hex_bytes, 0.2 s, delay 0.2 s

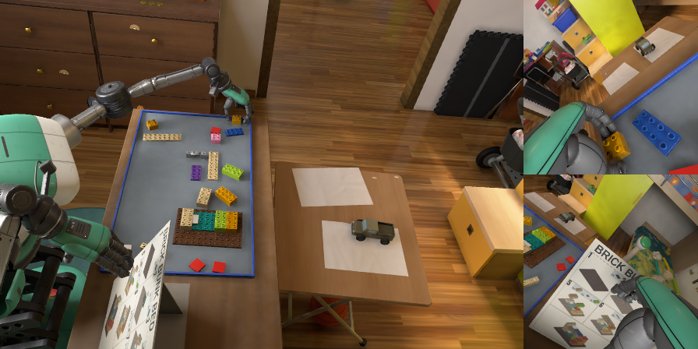R -240 789 504, 0 100 0, 100 0 3, 96, tips 15 -12 123, 21 106 124, 4 106 125, -13 107 122, -28 104 102. L 28 1020 1289, 0 100 0, -100 0 -2, 42, tips 15 -18 124, 24 -76 125, 6 -75 125, -10 -40 66, -22 -39 60. Base. Camera 1821, 8 71 70, 99 -11 0

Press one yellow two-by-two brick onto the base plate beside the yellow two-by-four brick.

800800800800800800000800800800800800800800800800800800800800800800800800800800800800A5B7FE7C27FD8008418008018407FC800800800800800800800800800
